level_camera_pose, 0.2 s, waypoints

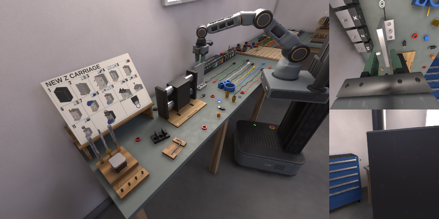R 220 418 1103, -1 100 0, 72 1 -69, 32. Base. Camera 637, -5 61 79, 100 8 0
R555605526499600500572501431032 B500500500

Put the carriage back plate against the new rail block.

R555604526
